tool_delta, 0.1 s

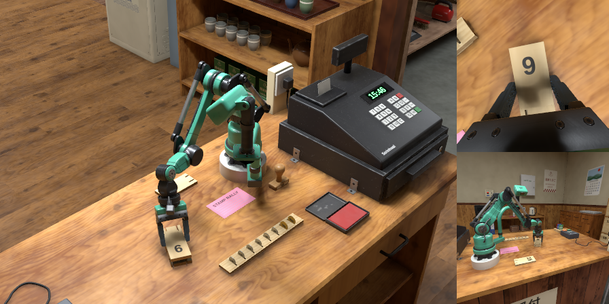R -133 1091 1178, 11 93 -35, -95 0 -31, 53. Camera 1123, 0 57 82, 100 0 0

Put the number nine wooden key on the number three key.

R499499506500500500523
